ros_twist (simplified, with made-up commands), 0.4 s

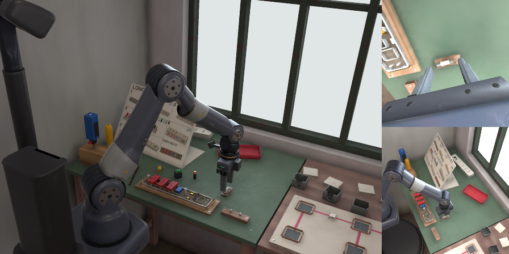R 461 -241 43, 0 0 -100, 100 3 0, 55. Base. Camera -666 -685 882, 79 42 -45, 48 -87 3

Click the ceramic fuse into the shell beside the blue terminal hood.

twist: {linear: {x: -0.001, y: -0.001, z: -0.011}, angular: {x: 0.00, y: 0.01, z: -0.03}}
gripper: {position: 0.055}
cmd_vel: {linear: {x: 0.000, y: 0.000}, angular: {z: 0.000}}
